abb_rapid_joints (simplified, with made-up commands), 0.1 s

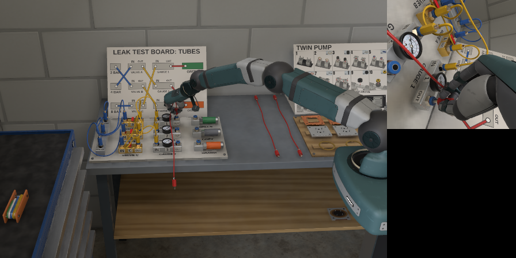R joints 49 76 40 18 -44, 589 -625 883, -13 -49 -86, 97 -26 0, 4, tips 15 37 124, 24 52 125, 6 58 126. Torso joints 661. Base. Camera 632 1034 1797, -6 -85 -52, -100 7 0
MoveAbsJ [48.8,75.6,40.3,17.6,-44.2], v10, fine, tool0;
g_MoveTo 3.6;
Set_thumb [15.4,36.6,124.3];
Set_index [24.0,52.3,125.2];
Set_middle [6.3,58.1,125.7];
Set_torso [660.6];
Set_base [0.0,0.0,0.0];

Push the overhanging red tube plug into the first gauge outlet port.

MoveAbsJ [48.9,76.4,39.1,18.0,-44.2], v50, fine, tool0;
g_MoveTo 0.0;
Set_thumb [16.4,49.5,120.2];
Set_index [22.6,47.5,123.5];
Set_middle [5.9,50.8,122.4];
Set_base [-0.1,0.0,0.0];
